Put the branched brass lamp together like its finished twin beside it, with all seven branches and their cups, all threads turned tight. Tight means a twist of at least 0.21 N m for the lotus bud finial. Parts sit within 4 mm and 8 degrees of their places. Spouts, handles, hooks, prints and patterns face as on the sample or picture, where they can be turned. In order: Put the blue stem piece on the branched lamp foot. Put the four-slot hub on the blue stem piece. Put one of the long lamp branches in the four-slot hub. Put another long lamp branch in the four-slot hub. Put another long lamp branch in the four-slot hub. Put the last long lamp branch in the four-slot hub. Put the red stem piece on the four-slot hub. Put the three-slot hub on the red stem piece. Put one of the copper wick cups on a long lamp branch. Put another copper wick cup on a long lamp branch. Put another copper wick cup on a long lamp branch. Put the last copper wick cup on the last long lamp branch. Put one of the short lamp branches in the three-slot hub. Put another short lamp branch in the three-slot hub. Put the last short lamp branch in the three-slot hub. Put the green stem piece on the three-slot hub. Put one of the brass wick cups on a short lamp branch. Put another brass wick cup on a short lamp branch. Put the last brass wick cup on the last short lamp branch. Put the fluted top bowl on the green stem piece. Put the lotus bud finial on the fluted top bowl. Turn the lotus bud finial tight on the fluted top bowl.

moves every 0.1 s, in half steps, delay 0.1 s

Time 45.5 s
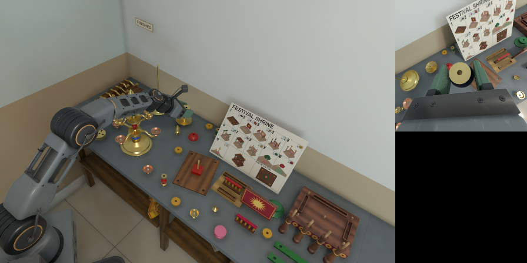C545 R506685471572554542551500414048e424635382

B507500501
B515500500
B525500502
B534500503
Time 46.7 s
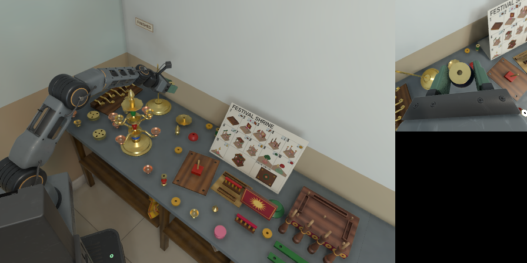C545 R484686518571555545554500416048e406635426

B571500505
R498498499 B569501505
B567501505
B563500503
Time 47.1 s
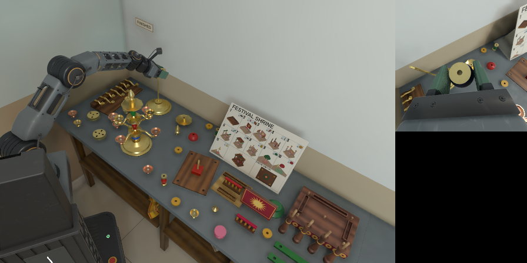C545 R471686547570555546555500416048e393635455

B558500501
B552500502
B545500503
B537500503
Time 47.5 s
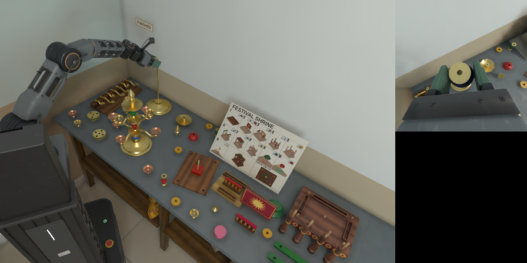C545 R461686569570555546555500417048e383635478

B529500502
B520500502
B511500501
hold
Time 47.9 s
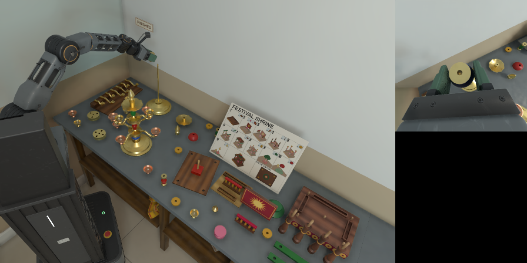C545 R453686584570555547556500417048e377635490

hold
hold
hold
hold
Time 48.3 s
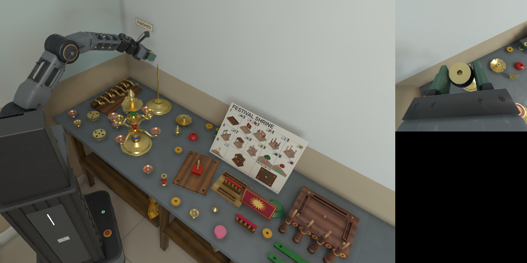C545 R453686585569555547556500417048e377635491

R498502487500496500500 B500500500
R497506477500492500500
R498506476500492500500
R499506481500494500500
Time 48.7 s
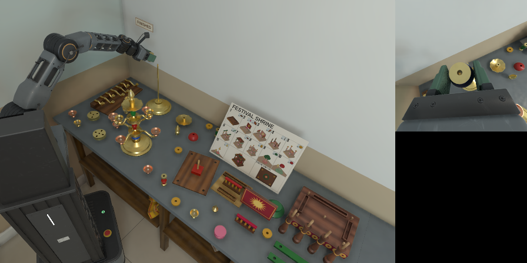C545 R453686582568555549558500419048e377633489

R500504488
R498500495500498500500
hold
R500500500
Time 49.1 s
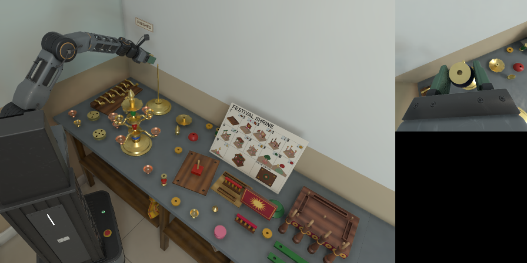C545 R453687580567554551561500421048e377631487

hold
hold
hold
R519502511
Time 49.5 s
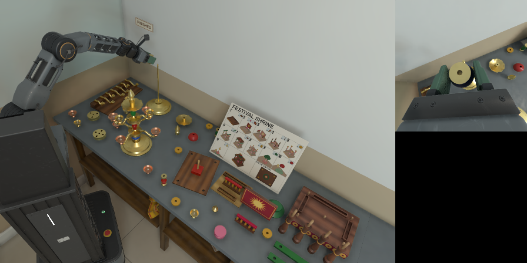C545 R453687580567555551561500421048e377631487

R537504523
R544510527501500503500
R539514524
R524514514
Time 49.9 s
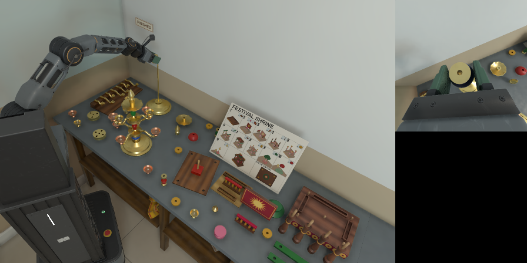C545 R460689584566555551561500421048e381637491

R510516506
R500516500
R498520499
R498538499
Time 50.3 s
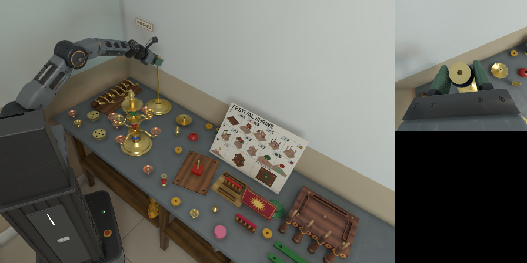C545 R462693586566555551561501421048e383642493

R500556500
R500576500
R499588497
R499596497
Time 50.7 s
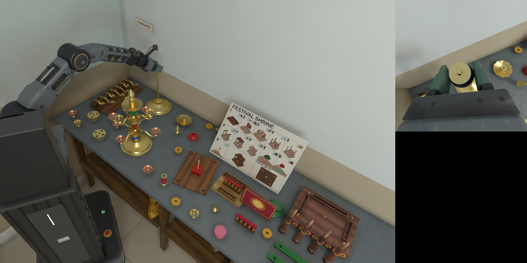C545 R462706586566555551561501421048e385646495

R499598497
R498598499
R498598499
R498596499
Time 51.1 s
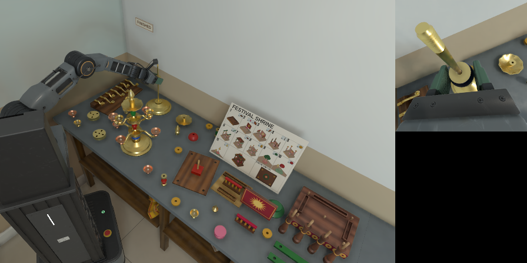C545 R462727586566555551561501421048e387656499

R501594498
R501594498
R501592498
R499580497
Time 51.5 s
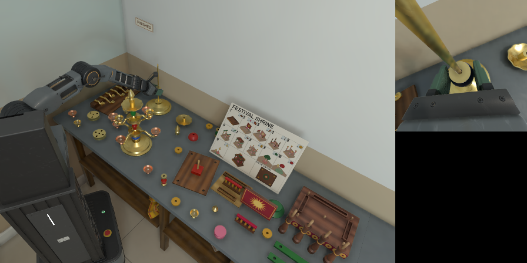C545 R462748586566555551561501421048e390671502

R499562497
R501540498
R501524498500500500513
R500510500
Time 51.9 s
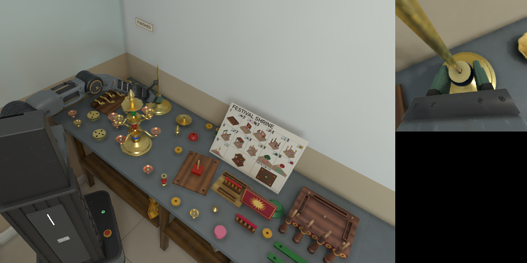C545 R462760586566555551561501421047e390683503

hold
hold
hold
hold
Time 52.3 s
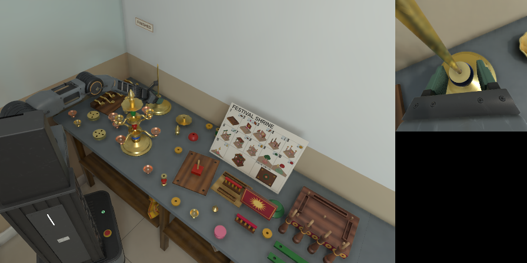C545 R462760586566555551561501421060e390684503

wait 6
R489484491
R478466483
R471460479500504500500
R466470472499508502500
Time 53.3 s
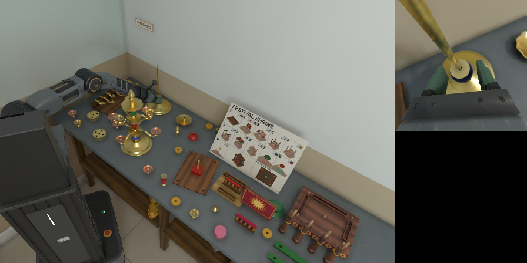C545 R460757584566555551561501421061e390678503

R452482455499516502500
R437490437498524499500
R426498424498530499500
R421502419500532500523
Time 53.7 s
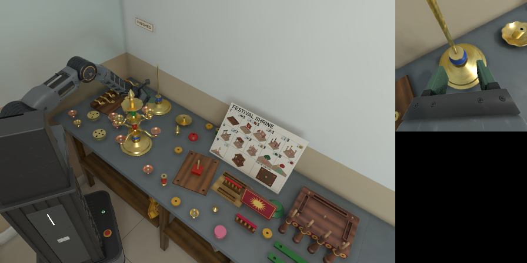C545 R450753575571555544552501415061e385664503

R421504417500532500500
R418506417498532499500
R418510417498534499500
R419512416498536499500
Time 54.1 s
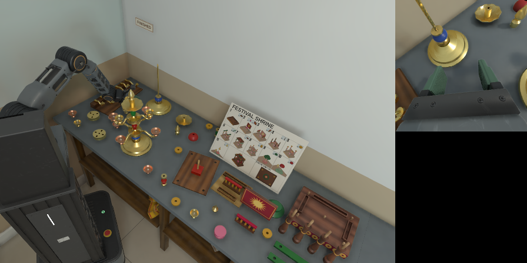C545 R433753557579555527532501405071e376654504

R419514416498536499500
R418516417498534499500
R416516416500534500500
R416516416500536500500
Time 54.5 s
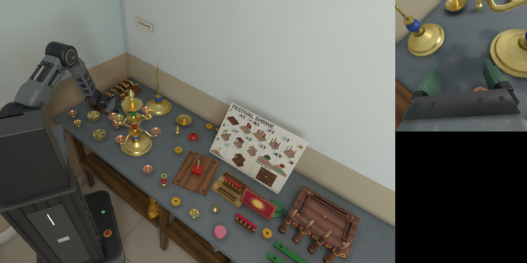C545 R416756540583555507508501400084e366650506

R416516416498536499500
R416518416497534501500
R420522421499530502500
R428522428500528500500
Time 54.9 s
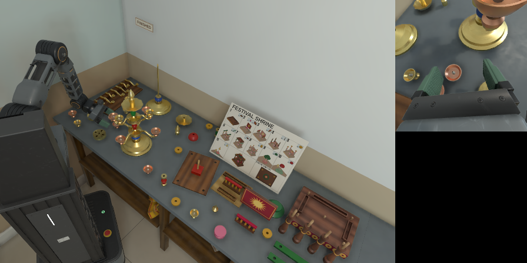C545 R399760522583555487484501401084e355650508

R446520445498522499500
R464516462498514499500
R481510480
R492504493500504500500
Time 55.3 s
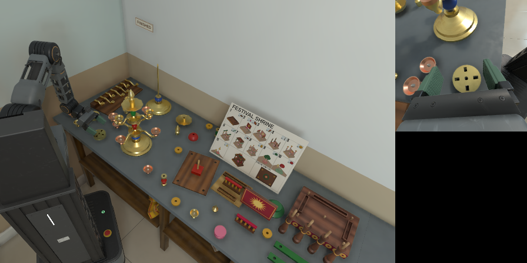C545 R387763510580554475469501405084e347653510

hold
hold
hold
R502524501
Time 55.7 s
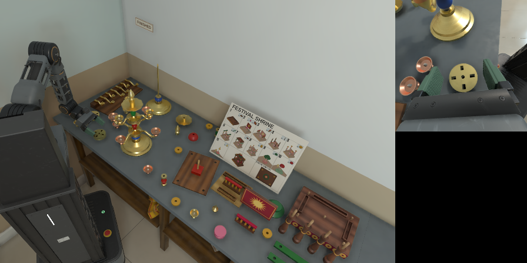C545 R386764509580554473468501405084e346653511

R503544502
R503548502
R501538503
R500522500
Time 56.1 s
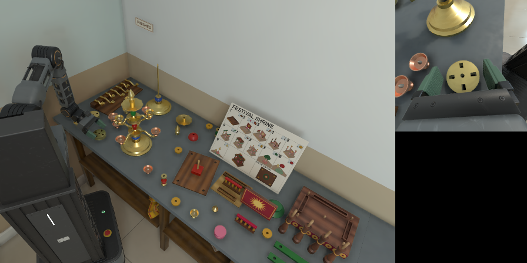C545 R386770510580554473468501405084e347660513

hold
hold
R500500500501498503460
R500500500499498502460
